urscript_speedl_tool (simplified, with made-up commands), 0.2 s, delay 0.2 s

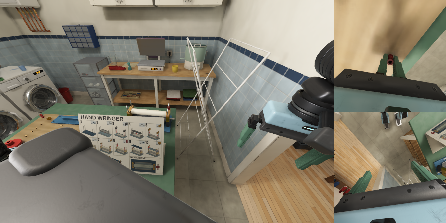R 247 247 144, 0 100 0, -89 0 46, 110. L -708 584 236, 0 100 -2, 20 -2 -98, 15. Base. Head 27 40. Camera 1440, 0 64 77, 100 0 0

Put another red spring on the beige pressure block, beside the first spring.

right: speedl(in_tool([0.000, 0.000, 0.000, 0.00, 0.00, 0.00]), a=5)
right: rq_move(0)
left: speedl(in_tool([-0.001, 0.001, -0.065, 0.00, 0.00, 0.00]), a=5)
left: rq_move(238)
set_base([0.000, 0.000, 0.00])
set_head([0.00, 0.00])
